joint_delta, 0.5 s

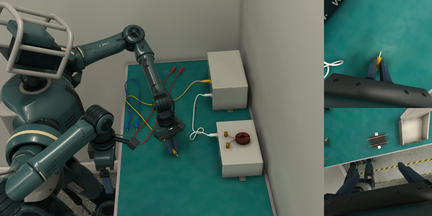R joints 3 116 29 125 -50 98 -136, 281 -307 357, 0 0 -100, 0 -100 0, 110. L joints 93 31 -118 103 82 -49 14, 453 81 29, 13 -21 -97, -87 -50 0, 11. Torso joints 406. Base. Camera 491 -1168 1344, -4 75 -66, 100 -1 -8

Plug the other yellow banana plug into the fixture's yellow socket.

R500499499501499499501500 L544428534454498416848489 T501 B500500500
